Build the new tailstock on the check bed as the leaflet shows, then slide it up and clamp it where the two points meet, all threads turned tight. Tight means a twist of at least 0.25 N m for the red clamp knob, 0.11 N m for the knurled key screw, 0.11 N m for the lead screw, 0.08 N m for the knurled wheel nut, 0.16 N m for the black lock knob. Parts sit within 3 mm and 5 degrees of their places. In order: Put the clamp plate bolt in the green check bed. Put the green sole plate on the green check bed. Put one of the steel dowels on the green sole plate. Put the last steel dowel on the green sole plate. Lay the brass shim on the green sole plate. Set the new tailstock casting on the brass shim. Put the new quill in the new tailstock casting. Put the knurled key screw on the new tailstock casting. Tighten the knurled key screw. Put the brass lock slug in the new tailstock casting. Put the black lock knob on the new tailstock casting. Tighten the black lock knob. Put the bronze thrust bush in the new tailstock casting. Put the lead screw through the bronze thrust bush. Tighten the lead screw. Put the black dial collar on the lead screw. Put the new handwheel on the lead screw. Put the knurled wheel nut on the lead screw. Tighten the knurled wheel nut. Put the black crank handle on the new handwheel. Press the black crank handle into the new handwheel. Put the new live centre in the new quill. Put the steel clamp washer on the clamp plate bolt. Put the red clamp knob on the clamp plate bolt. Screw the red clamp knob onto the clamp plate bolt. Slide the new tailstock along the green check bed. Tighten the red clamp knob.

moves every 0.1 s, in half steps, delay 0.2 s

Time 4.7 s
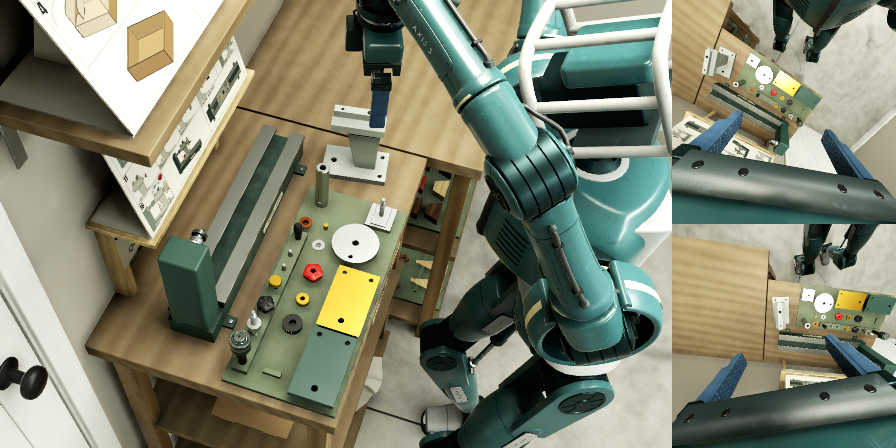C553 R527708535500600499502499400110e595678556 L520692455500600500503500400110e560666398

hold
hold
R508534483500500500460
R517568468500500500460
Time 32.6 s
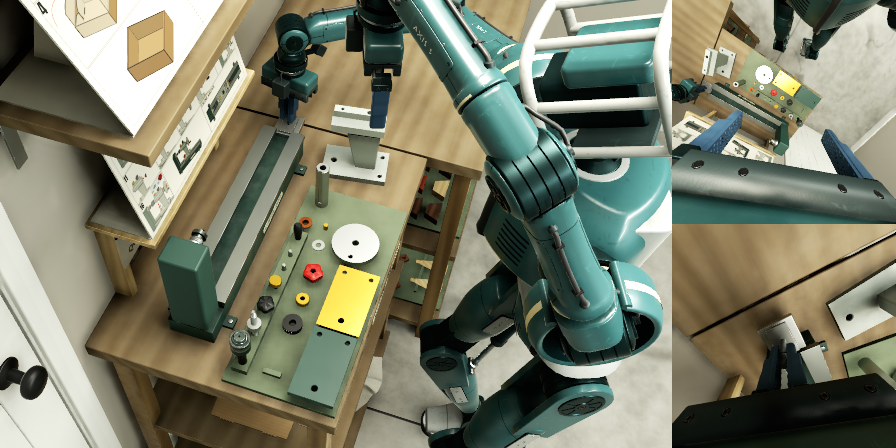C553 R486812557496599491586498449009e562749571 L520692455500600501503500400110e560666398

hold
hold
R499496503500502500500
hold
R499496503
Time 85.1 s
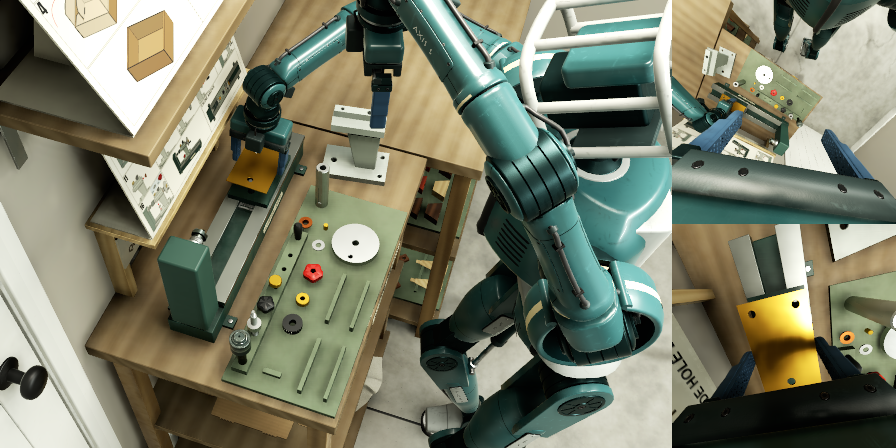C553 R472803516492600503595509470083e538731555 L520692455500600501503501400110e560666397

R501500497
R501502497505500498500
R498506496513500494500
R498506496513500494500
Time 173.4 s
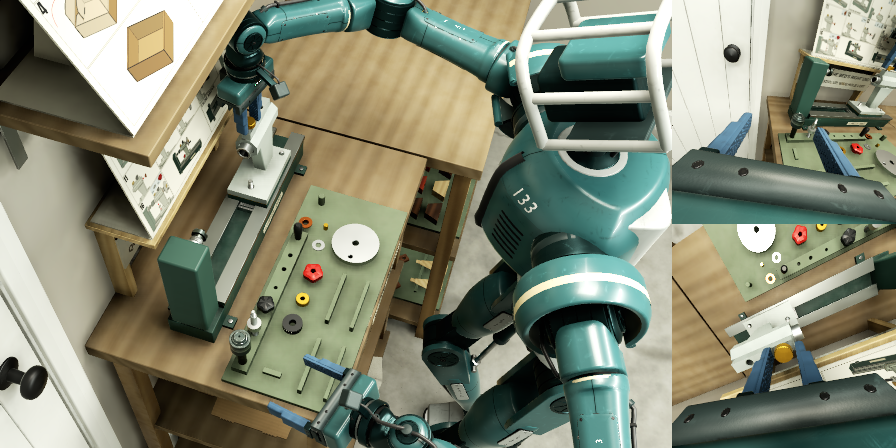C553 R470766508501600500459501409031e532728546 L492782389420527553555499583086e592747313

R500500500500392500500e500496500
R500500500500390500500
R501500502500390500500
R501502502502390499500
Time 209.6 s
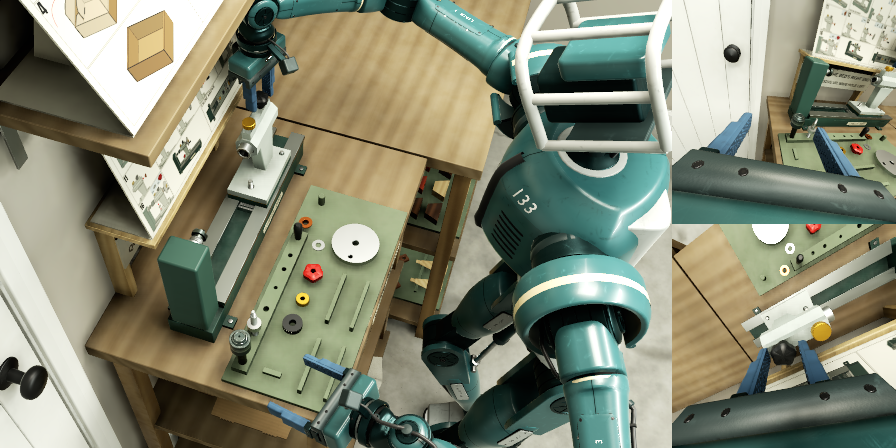C553 R474764521501600500454500411040e539726555 L492782389420527553555499583086e592747313

R500500500502392499500e499498498
R500502500502390499500
R500500500500390500500
R500500500500392500500
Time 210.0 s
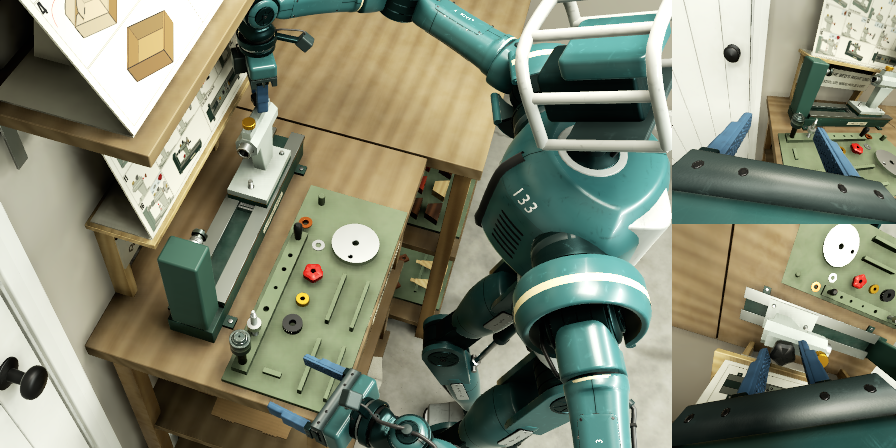C553 R474764521500600500535500406040e539726555 L492782389420527553555499583086e592747313

R501500502501392502500e501496502
R500500500501390502500
R500500500500390500500
R500500500500406500488
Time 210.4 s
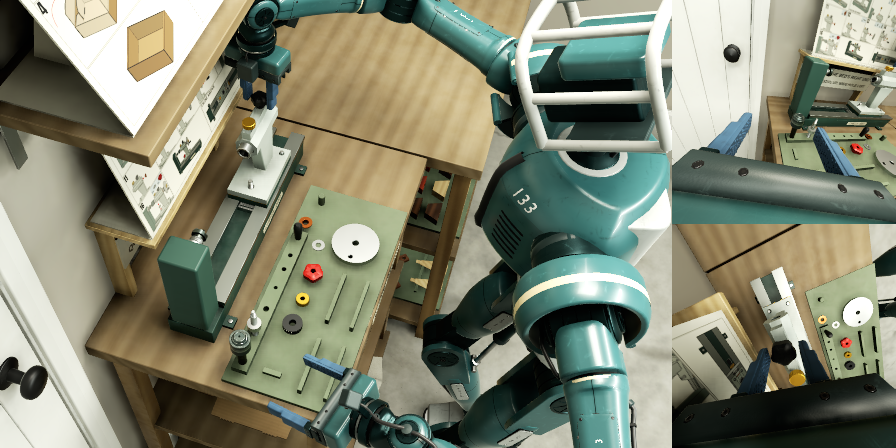C553 R474764521500600500593500463040e539726555 L492782389420527553555499583086e592747313

R498500501500484500500
R500500500500566500500e500496500
R500500500500604500500
R500500500500610500500
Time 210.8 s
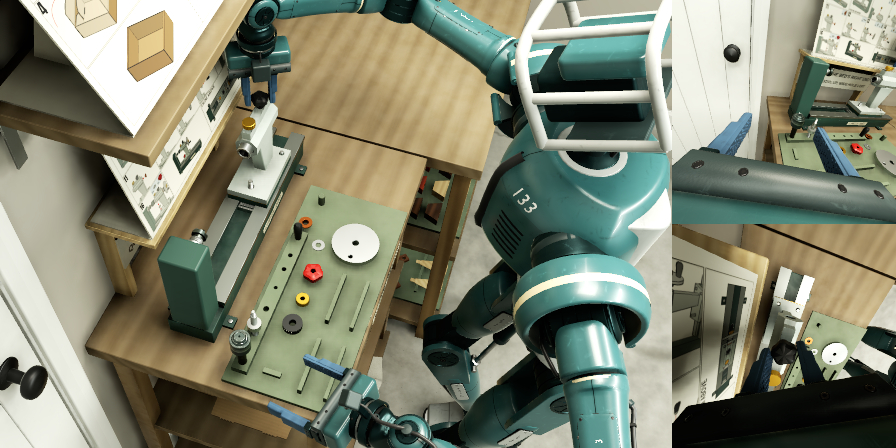C553 R474764521501600500599500516033e539727555 L492782389420527553555499583086e592747313

R500500500500610500494e503496501
R500500500499610498500
R500500500499608498500
R500500500500608500500
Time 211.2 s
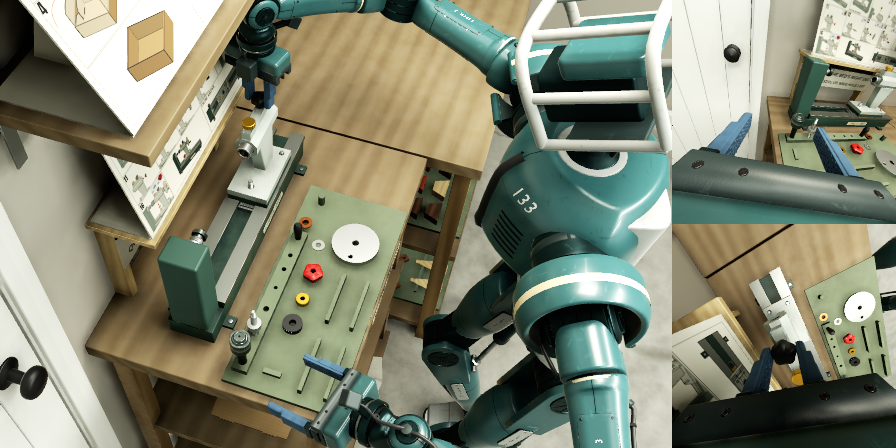C553 R474764521500600500579500439033e539726555 L492782389420526553555499583086e592747313

R500500500498610501500e503496503
R500500500497610499500
R500500500497610499500
R499500498498610501500
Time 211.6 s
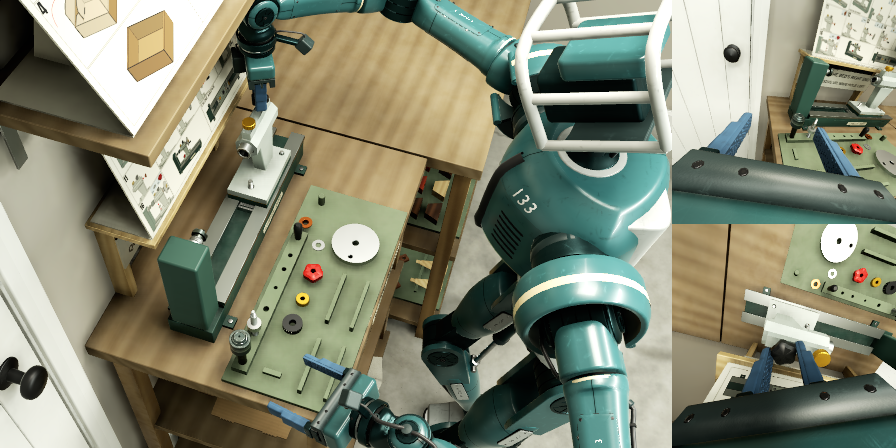C553 R474764522500600501508501400032e539726555 L492782389420527553555499583086e592747313

R499500498498610501500e500494500
R499500498498610501500
R499500498498608501500
R499500498498608501500
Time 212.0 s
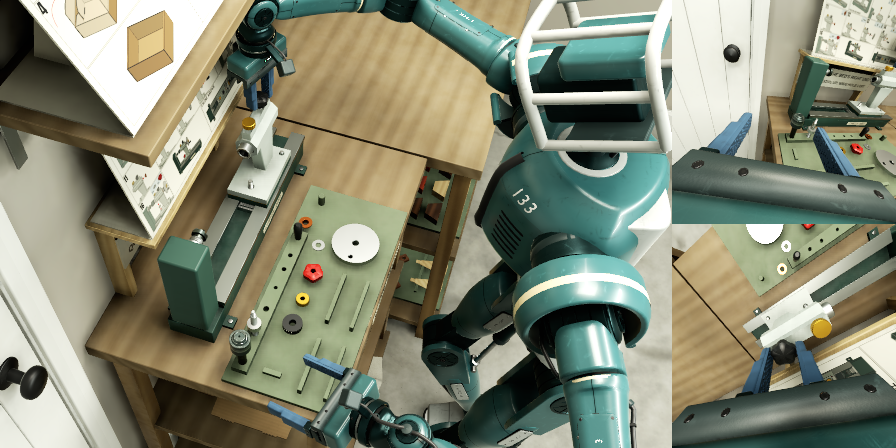C553 R474764522501600501431501428032e539725555 L492782389420527553555499583086e592747313

R499500498498610501500e503498503
R499500498498610501500
R499500498499608503500
R499500498499602503500
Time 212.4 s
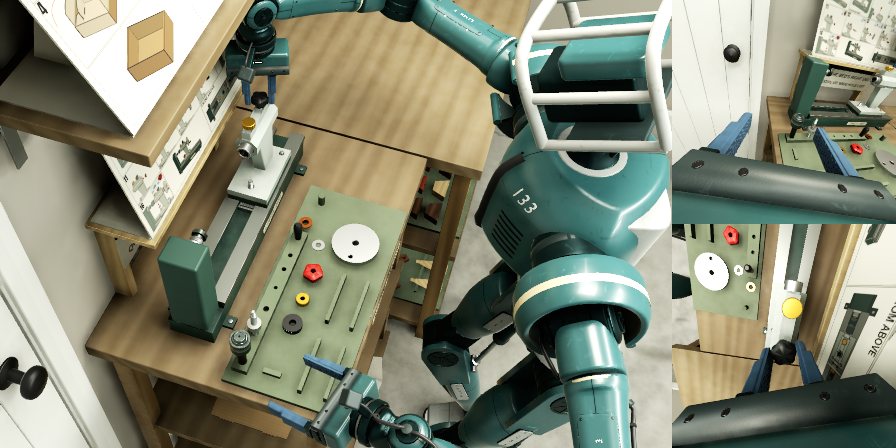C553 R474764522501600501400501503032e539725555 L492782389420527553555499583086e592747313

R499500498499564503500
hold
hold
hold
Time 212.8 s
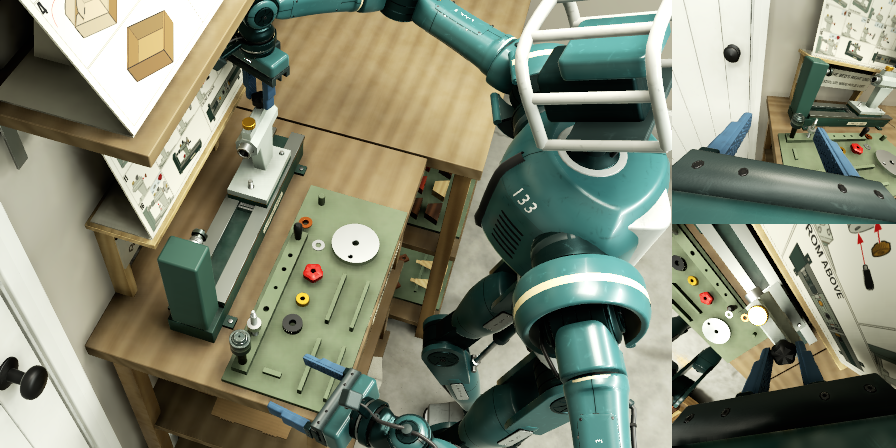C553 R474764522501600500424501565032e539726555 L492782389420527553555499583086e592747313

R499500498501454502510e500494500
R499500498501406502508
R500500500501392502500
R501502502500392500500
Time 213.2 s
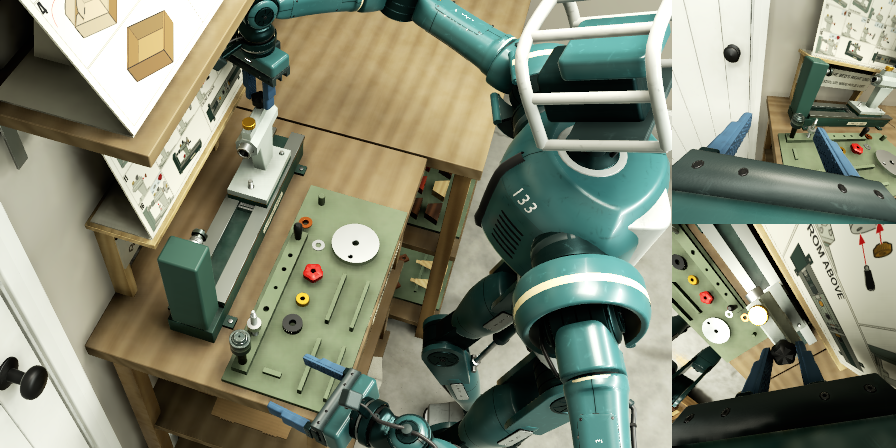C553 R474764521501600500417501555037e539725555 L492782389420527553555499583086e592747313

R500500500500390500500e500496500
R498500501500390500500
R500500500500390500500
R500502500500392500500
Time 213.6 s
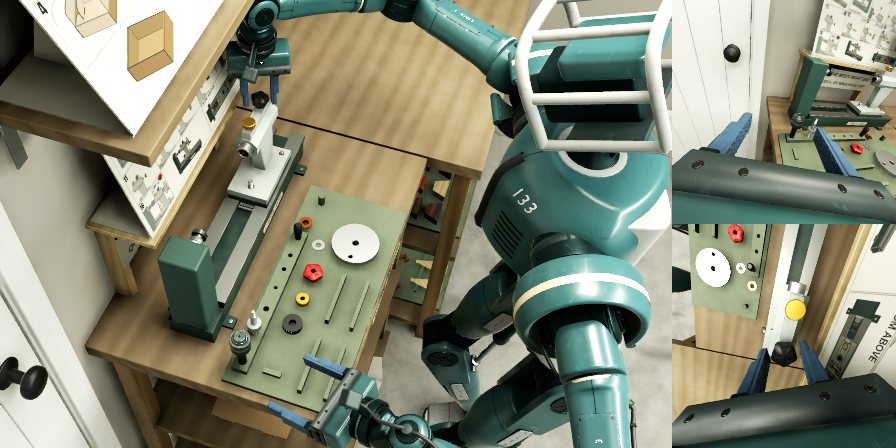C553 R474764521500600500403500475040e539725555 L492782389420527553555499583086e592747313

R500498500501392502500e500496500
R500500500503390501500
R500500500500390500500
R500500500500392500500
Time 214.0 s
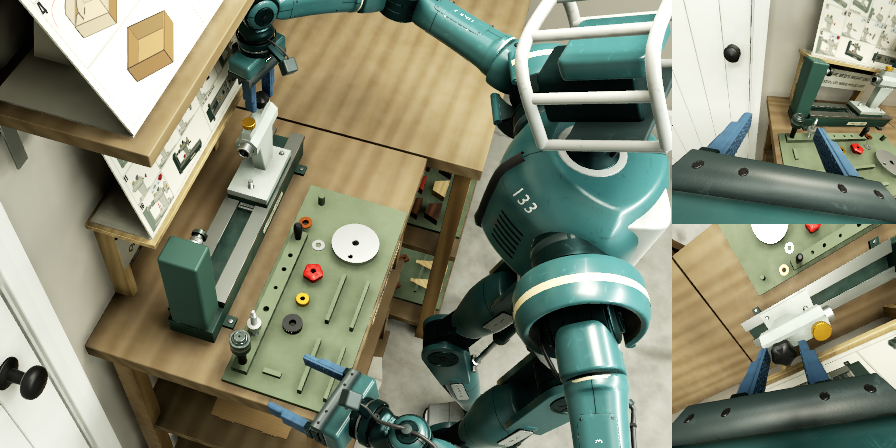C553 R474764521500600500453500412040e539726555 L492782389420527553555499583086e592747313

R500500500500392500500e500496500
R500500500502390499500
R500500500501390502500
R500500500500390500500
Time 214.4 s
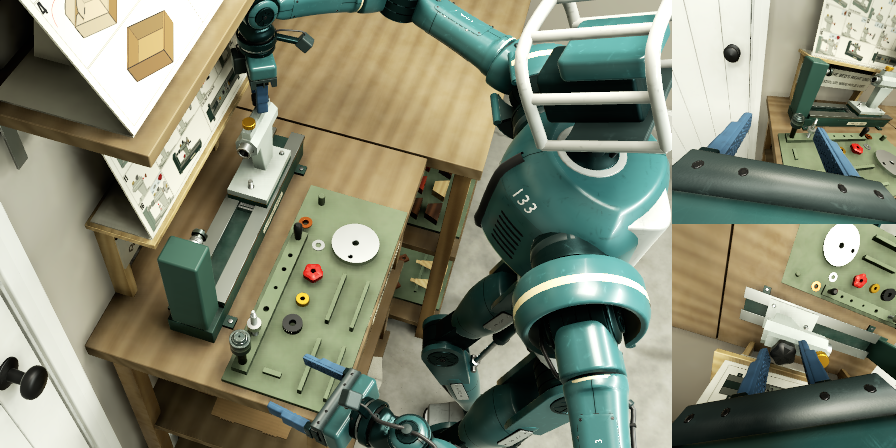C553 R474764521501600500535500406040e539726555 L492782389420527553555499583086e592747313

R500500500500392500500e503498501
R500500500500392500500
R500500500501390502500
R500500500501406502488
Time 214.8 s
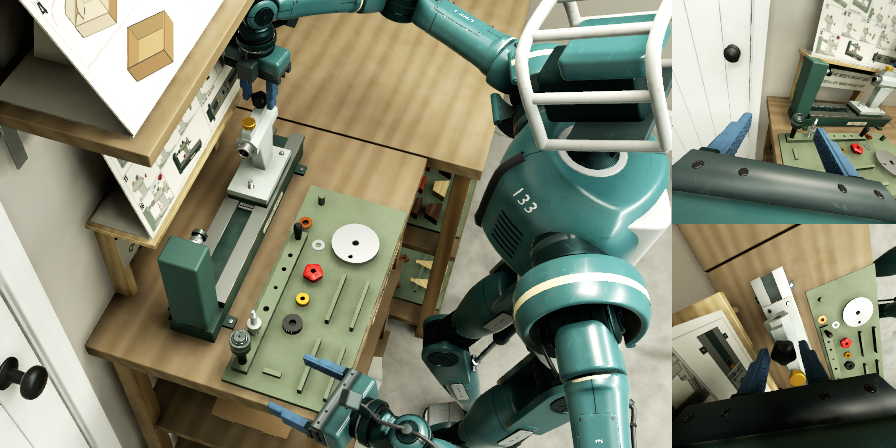C553 R474764521501600500593499463040e539726555 L492782389420527553555499583086e592747313

R500500500502484499500
R500500500500566500500e500494500
R500500500500602500500
R500500500500610500500
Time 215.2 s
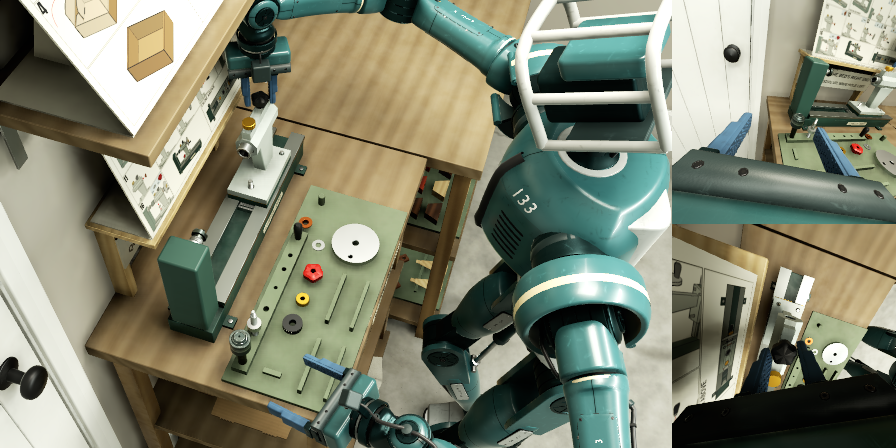C553 R474764521501600500599499515033e539727555 L492782389420527553555499583086e592747313

R500500500500610500494
R500500500500610500500e503496501
R500500500498610501500
R500500500498610501500
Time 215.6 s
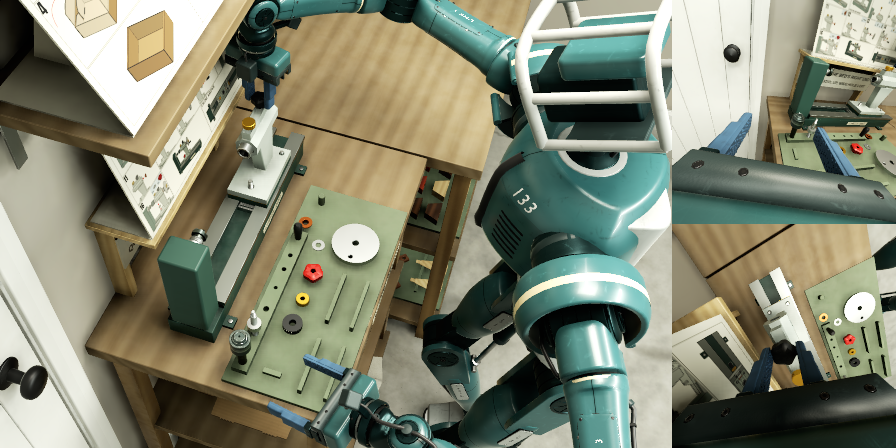C553 R474764521500600501580500439032e539726555 L492782389420527553555499583086e592747313

R500500500498610501500
R499500498498608501500e500496500
R499500498498608501500
R499500498498610501500
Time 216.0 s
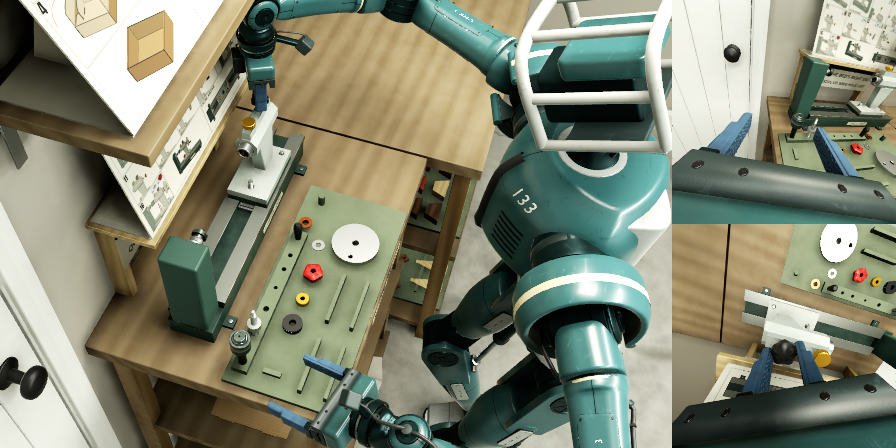C553 R474764522500600501508501400032e539726555 L492782389420527553555499583086e592747313

R499500498498610501500e500496500
R499500498498610501500
R499500498498608501500
R499500498498608501500
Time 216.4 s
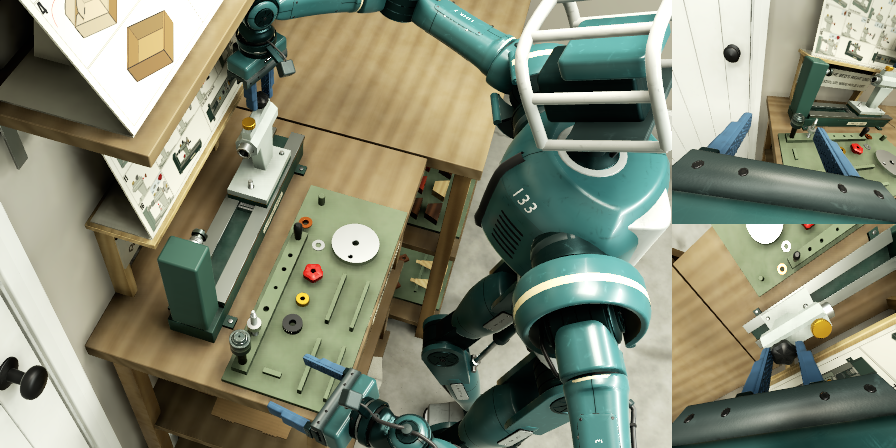C553 R474764522501600501431501428032e539725555 L492782389420527553555499583086e592747313

R499500498498610501500e503498503
R499500498498610501500
R499500498499608503500
R499500498499602503500
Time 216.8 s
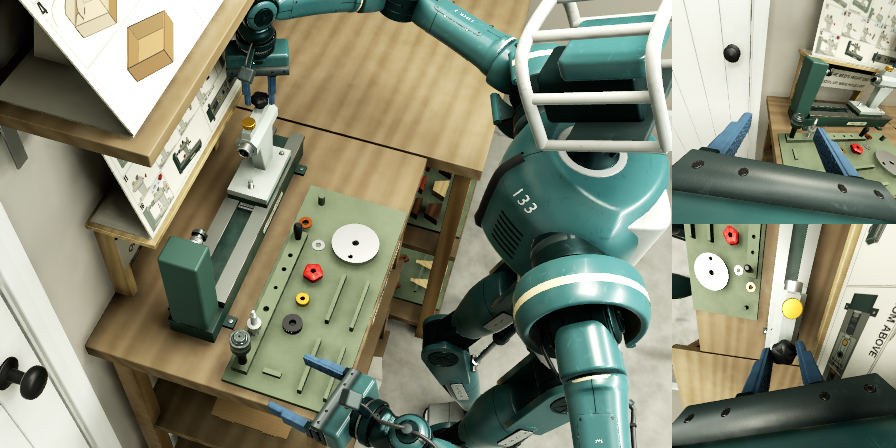C553 R474764522501600501400501503032e539725555 L492782389420527553555499583086e592747313

R499500498499564503500
Re503492503
hold
R499500498500500500500
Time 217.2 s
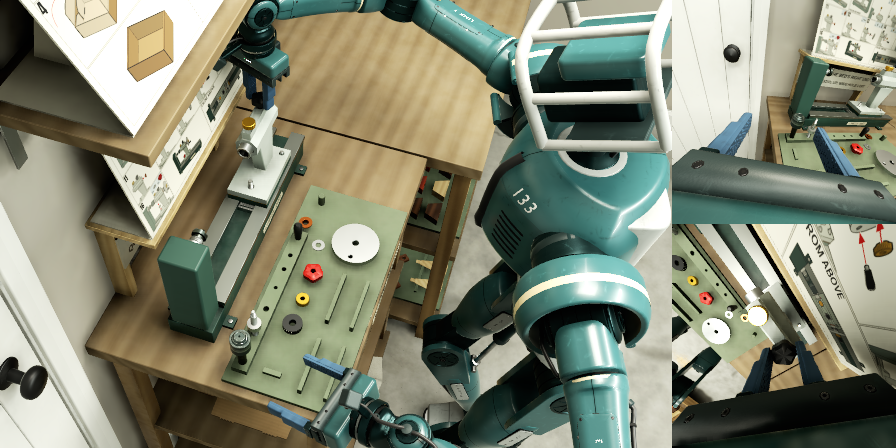C553 R474764522501600500424501565032e539726555 L492782389420527553555499583086e592747313

hold
hold
R499500498501452502510
R499500498501406502508
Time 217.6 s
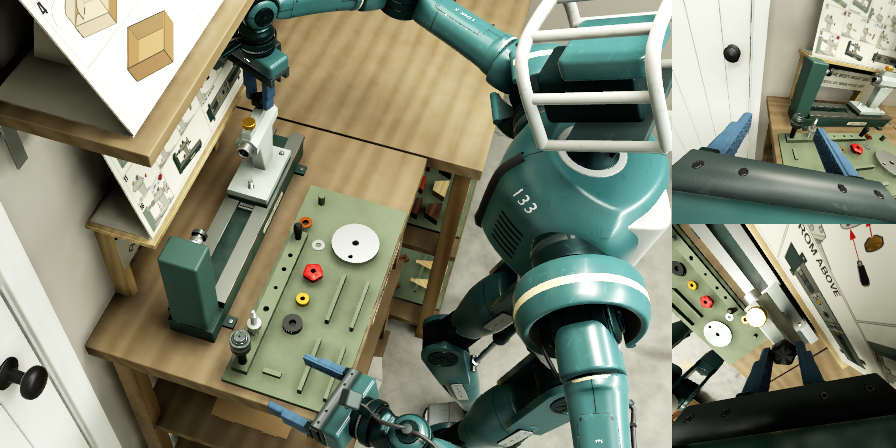C553 R474764522501600500425501567032e540725555 L492782389420527553555499583086e592747313

R499500498500390500500
R501502502500390500500
R501502502500392500500e503498503
R501500502501392502500
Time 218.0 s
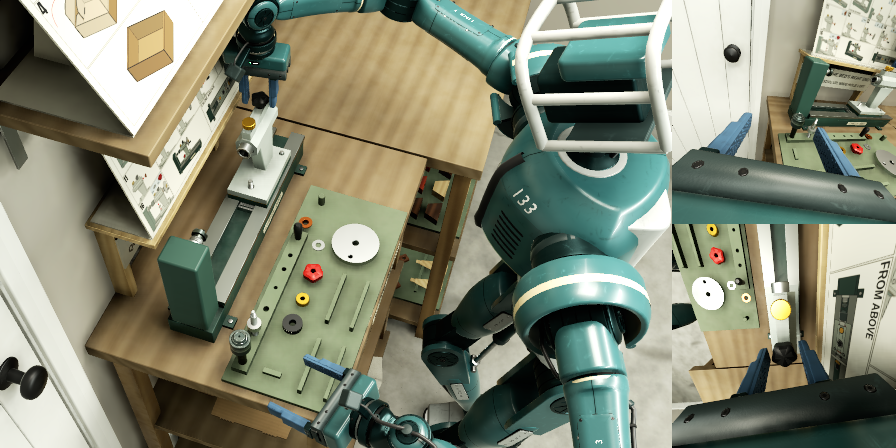C553 R474764521501600500400501506040e539726555 L492782389420527553555499583086e592747313

R500498500501390502500
R500500500502390499500
R500500500502392499500e499496498
R500500500500390500500
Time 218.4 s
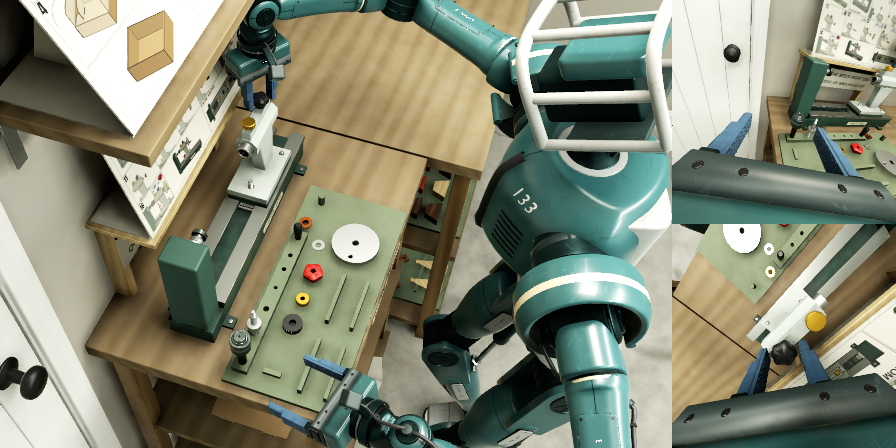C553 R474764521500600500429500430040e540726556 L492782389420527553555499583086e592747313

R500498500500390500500
R500500500500392500500
R500502500500392500500e500498500
R501502502500390500500
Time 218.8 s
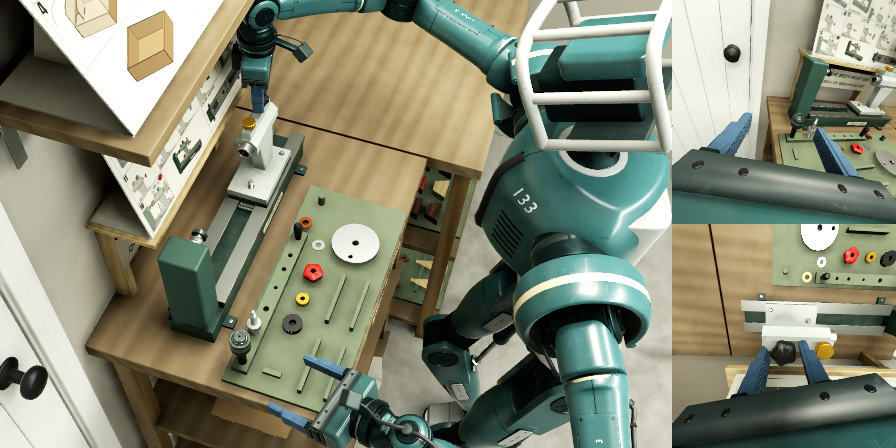C553 R474764521500600500504500400040e539726555 L492782389420527553555499583086e592747313

R501500502501390502500
R500500500501392502500
R500500500502392499500e499496498
R500500500502406499488
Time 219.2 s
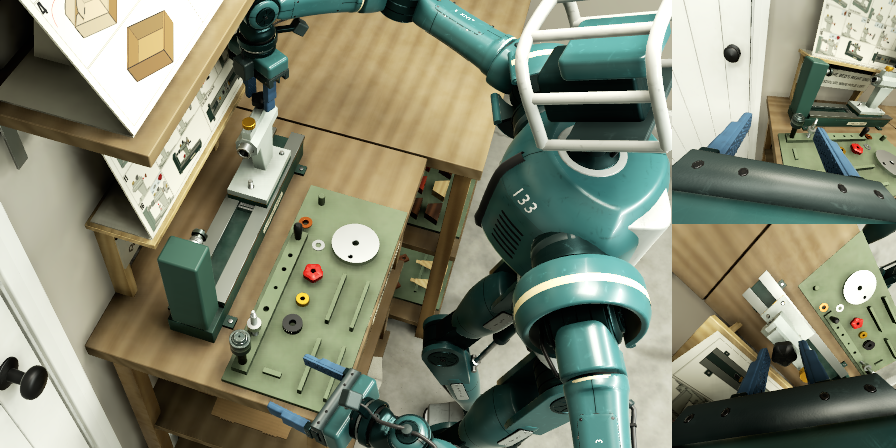C553 R474765522500600500577500436040e540726556 L492782389420527553555499583086e592747313

R500500500500484500500
R500500500500566500500
R500500500500602500500
R500500500500610500500e503496501
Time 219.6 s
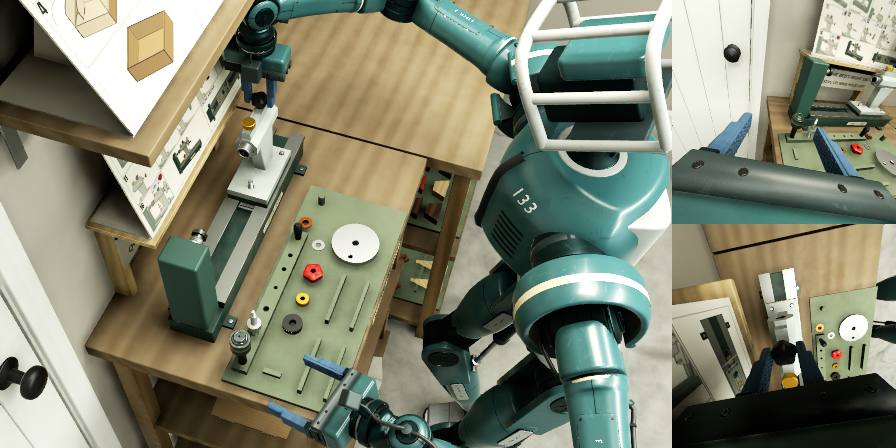C553 R474765522501600500594499466033e539726555 L492782389420527553555499583086e592747313

R500500500500610500494
R500500500500610500500
R500500500498610501500
R500500500498608501500e503494503
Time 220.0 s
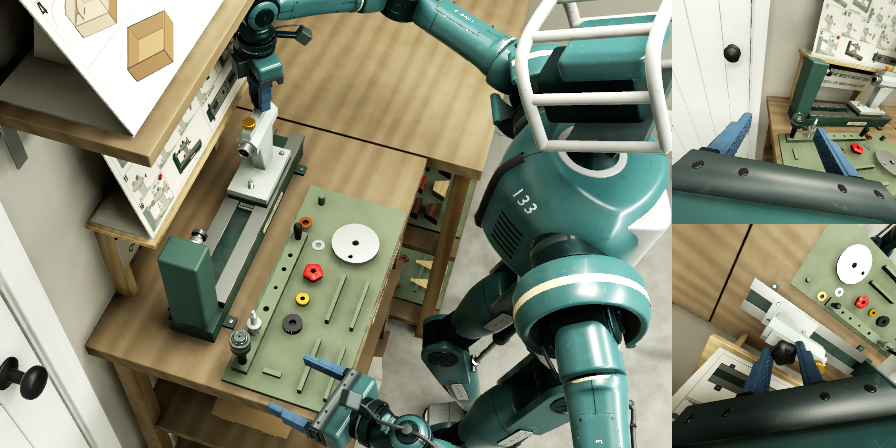C553 R474765522501600500538500408032e539726555 L492782389420527553555499583086e592747313

R500500500500608500500
R500500500500610500500
R500500500498610501500
R500500500498610501500
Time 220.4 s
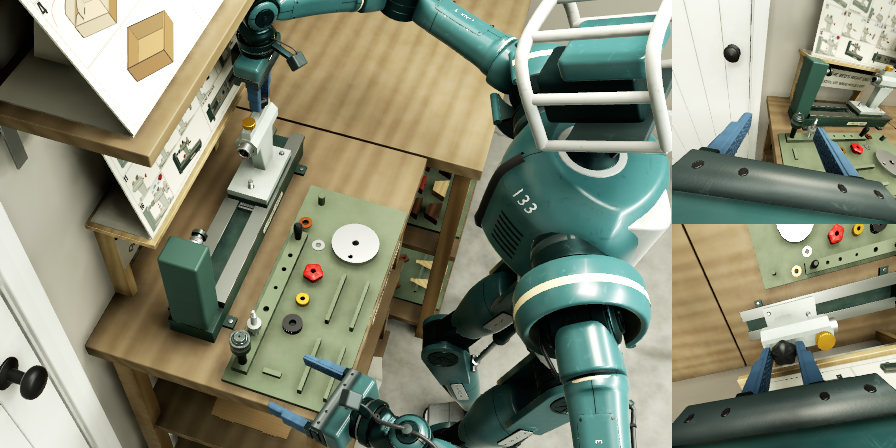C553 R474765522500600501457501410032e539725555 L492782389420527553555499583086e592747313

R500500500498610501500e503494503
R500500500498608501500
R500500500498608501500
R500500500498610501500
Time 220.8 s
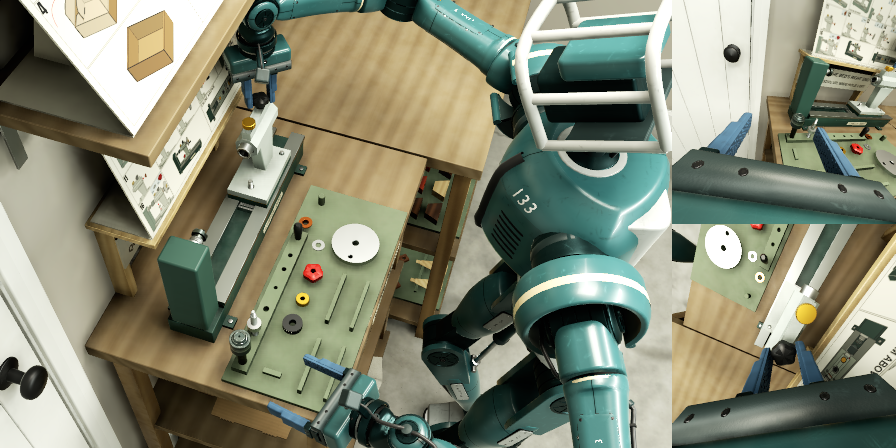C553 R474765522501600501404501472032e539725555 L492782389420527553555499583086e592747313

R500500500498610501500
R500500500500602500500e503492501
R500500500500562500500
R500500500500522500500
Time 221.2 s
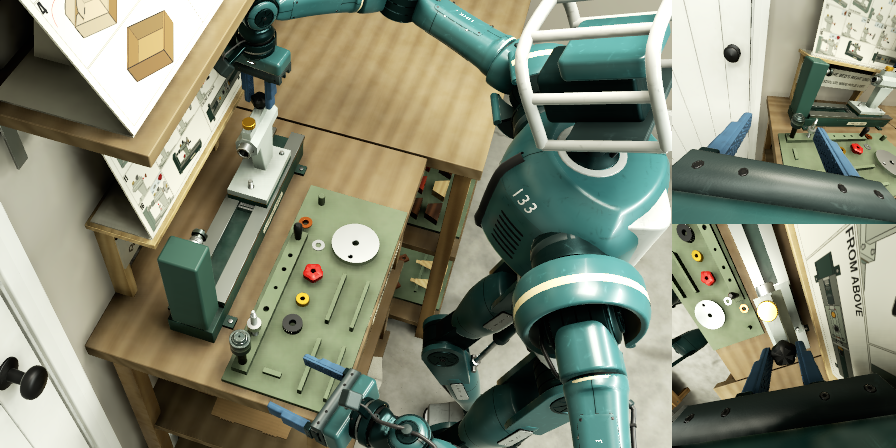C553 R474765522501600500414501551032e539726555 L492782389420527553555499583086e592747313

hold
hold
R500500500500456500510
R500500500500412500508
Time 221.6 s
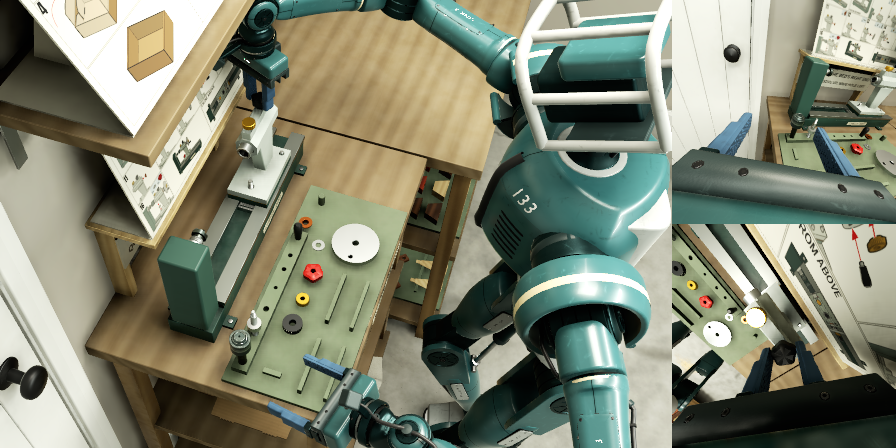C553 R474765522501600500425500567032e540725555 L492782389420527553555499583086e592747313

R500500500500398500500
R500500500500398500500
R500500500500396500500e506498504
R500500500500396500500
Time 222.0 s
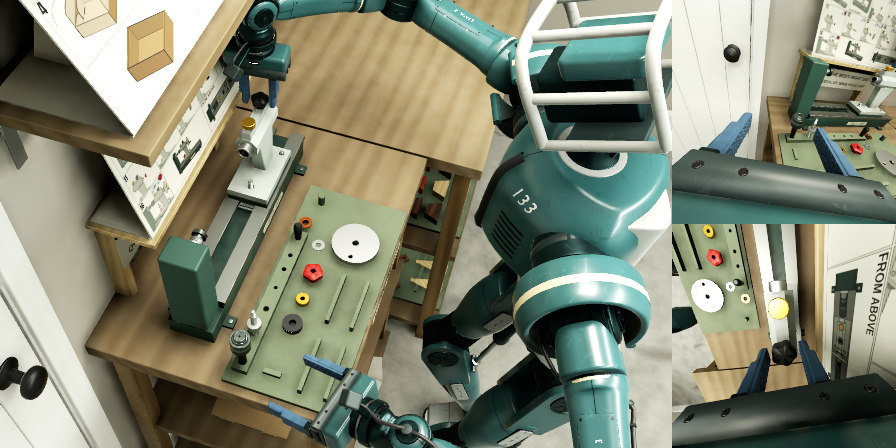C553 R474765522501600500401501510040e539726555 L492782389420527553555499583086e592747313

R500498500500398500500
R500500500500398500500
R500500500500398500500
R500500500500398500500e503496501
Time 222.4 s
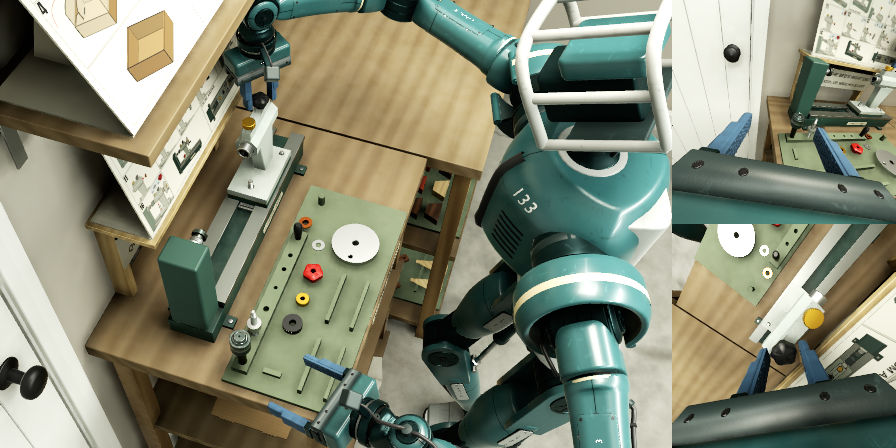C553 R474765522501600500423501437040e539726555 L492782389420527553555499583086e592747313

R500500500500398500500
R500500500500396500500
R500500500500396500500
R500500500501398502500e501500502
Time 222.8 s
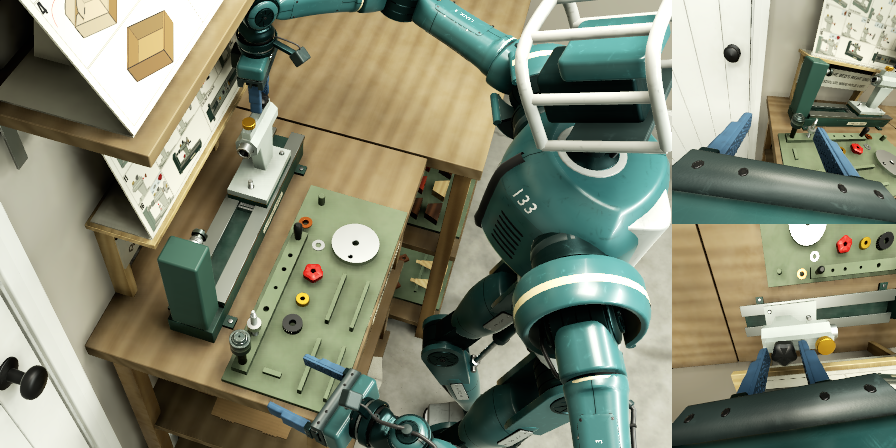C553 R474765522501600500490500400040e539726555 L492782389420527553555499583086e592747313

R500500500501398502500
R500502500500398500500
R500502500502398499500e499494498
R500500500500398500500
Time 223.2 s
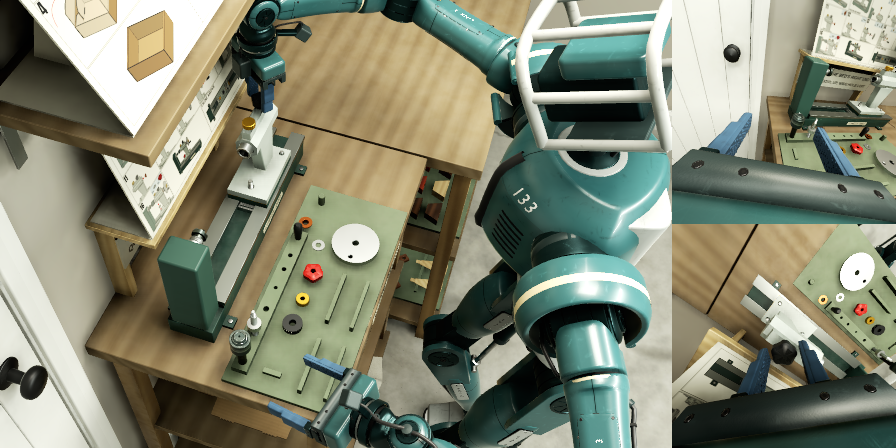C553 R474765522500600500564500423040e540726556 L492782389420527553555499583086e592747313

R500498500500398500500
R500500500500412500487
R500500500500484500500
R500500500500560500500
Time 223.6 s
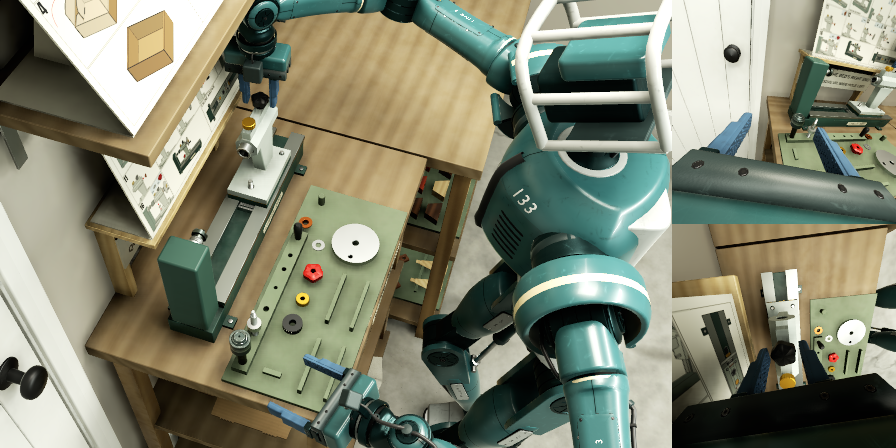C553 R474765522501600500599499489040e539726555 L492782389420526553555499583086e592747313

R500500500500594500500e500496500
R500500500500602500500
R500500500500602500493
R500500500500602500504
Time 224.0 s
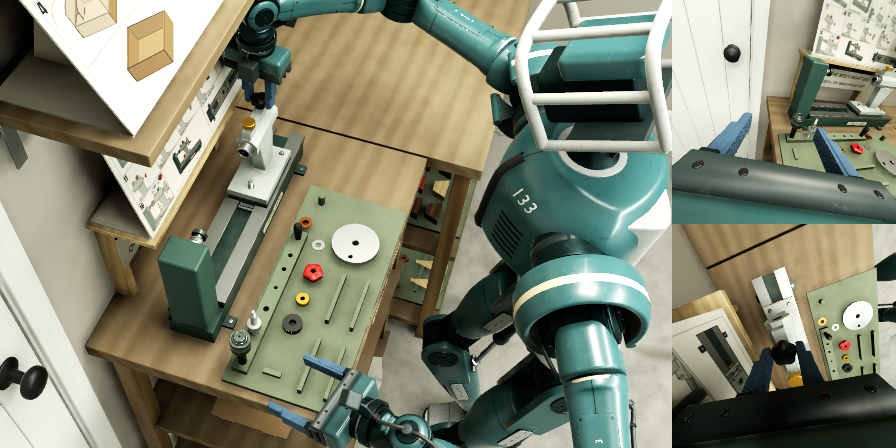C553 R474765522501600500586500449032e539726555 L492782389420527553555499583086e592747313

R500500500500602500500e500496500
R500500500500600500500
R500500500500600500500
R500500500500602500500e503494501
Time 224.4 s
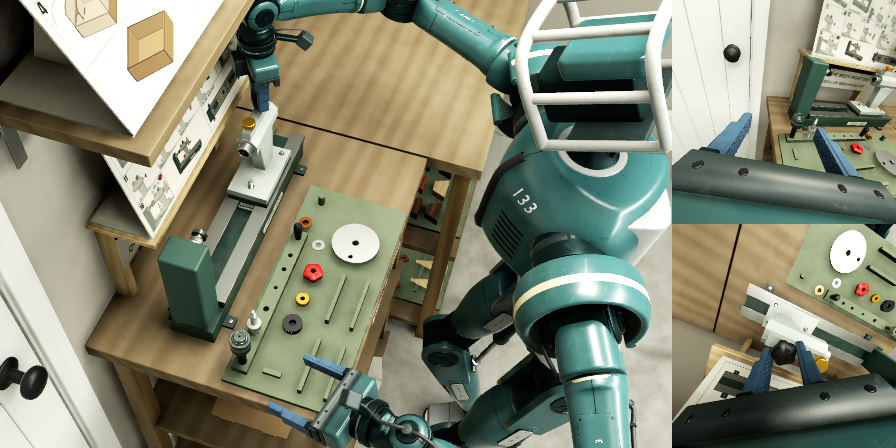C553 R474765522500600500525500403032e539726555 L492782389420527553555499583086e592747313

R500500500500602500500
R500500500498602501500
R500500500498602501500
R500500500498598501500
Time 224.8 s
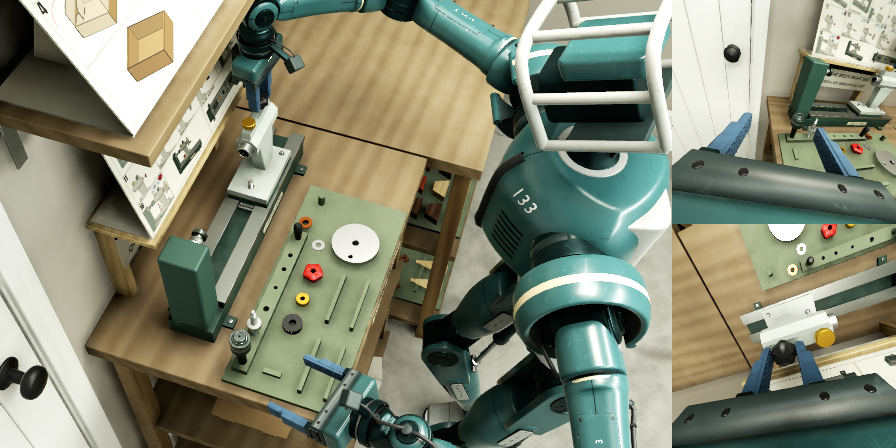C553 R474765522500600501450501413032e539725555 L492782389420527553555499583086e592747313

R500500500498584501500
R500500500498568501500e503496503
R500500500498562501500
R500500500498562501500
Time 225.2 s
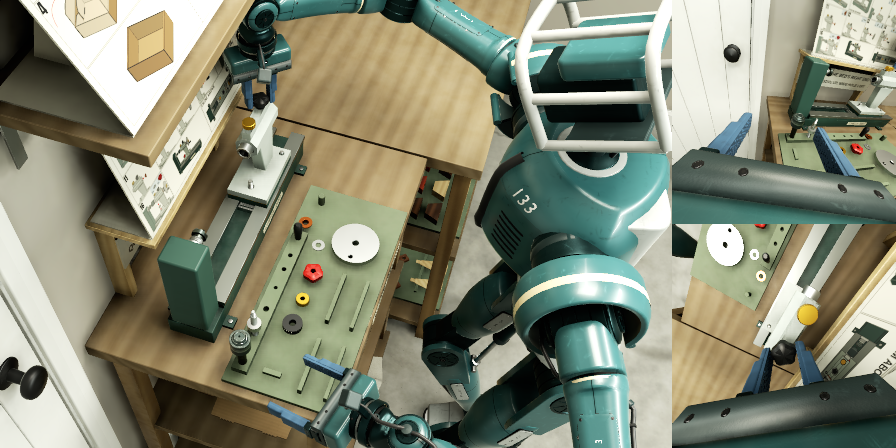C553 R474765522501600501407501464032e539726555 L492782389420527553555499583086e592747313

R500500500498564501500
R501500502500560500500
R501500502500540500500
hold
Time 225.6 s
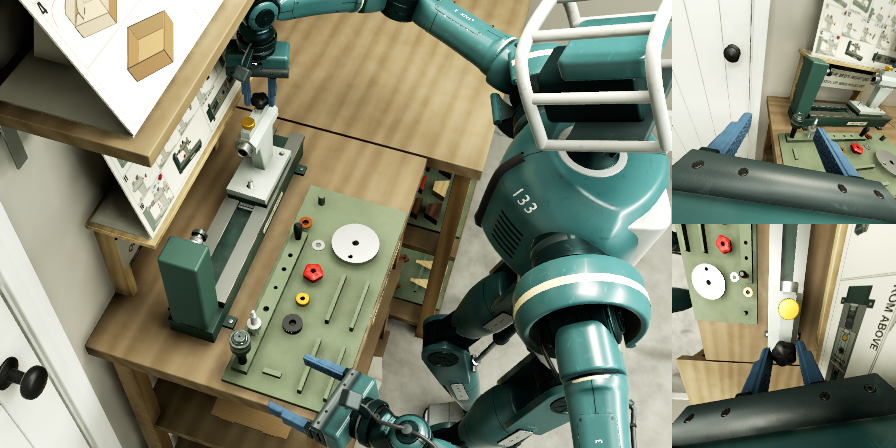C553 R474765521500600500400500508033e540726556 L492782389420527553555499583086e592747313

hold
R500500500500500500500
R499500498500498500512
hold
hold
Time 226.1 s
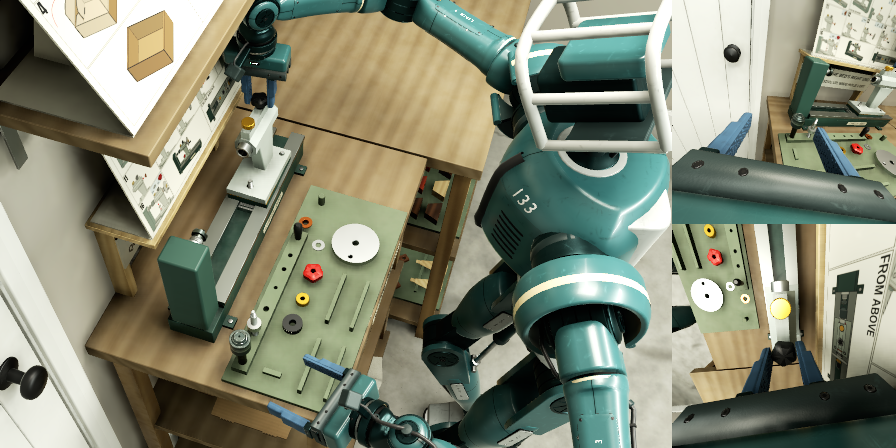C553 R474765522500600500402500519032e540726556 L492782389420527553555499583086e592747313

hold
R500498500
R500488500
R503474497
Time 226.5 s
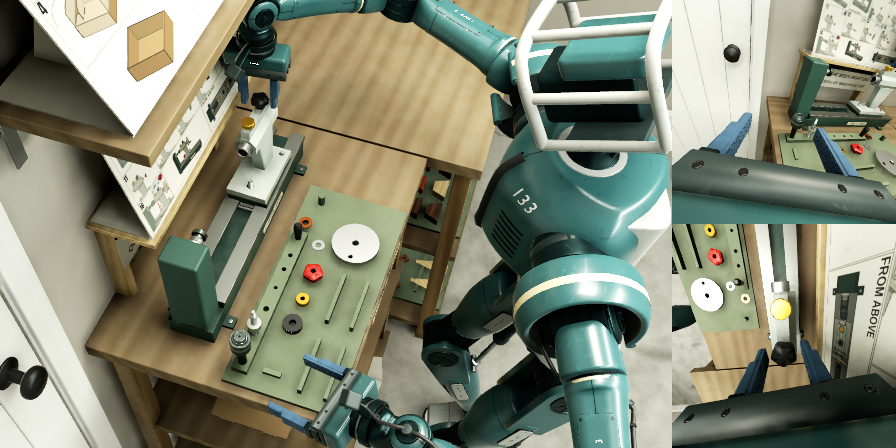C553 R474765521500600500402500518044e539726555 L492782389420527553555499583086e592747313

R518464481501496502500e505478502
R537464466500492500497
R553492452500488500500
R559528445500486500500
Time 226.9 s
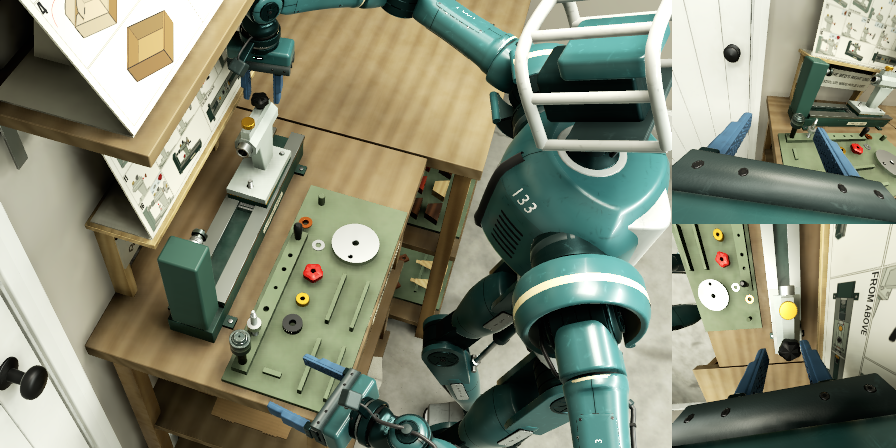C553 R477759519499600500401499516044e540723555 L492782389420527553555499583086e592747313

R552560450499486498500
R543578459499486498500
R534590467499486498500
R527592473500486500500
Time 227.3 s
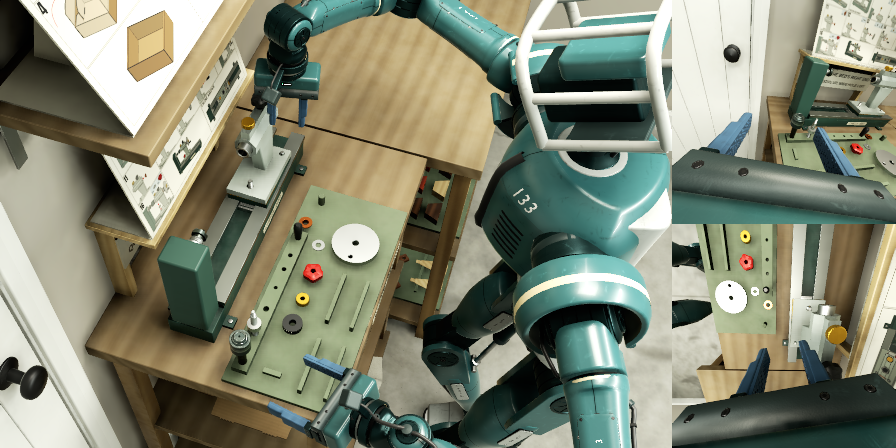C553 R488767507499600500400499505041e542726558 L492782389420527553555499583086e592747313

R521594478500486500500e501532502
R517598479500486500500e499530498
R512598482500486500500
R509598485500486500500
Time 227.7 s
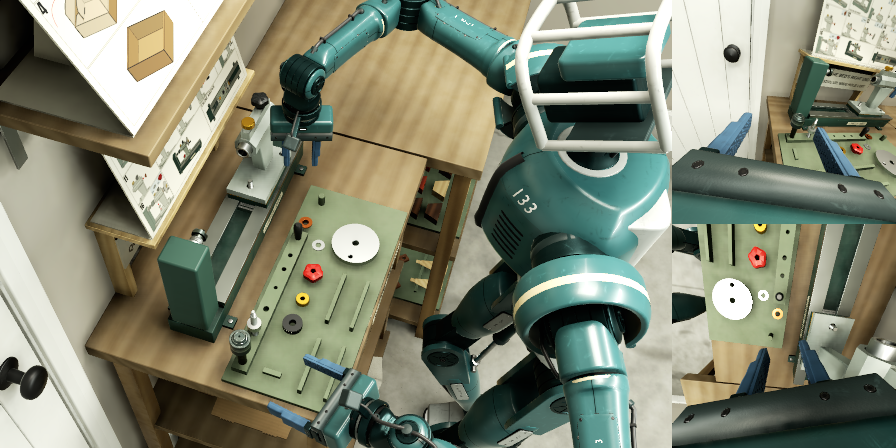C553 R494788502500600501400500495041e543734559 L492782389420527553555499583086e592747313

R505598487500488500500
R501594488500488500500
R501578493500490500500
R502554495498494501500
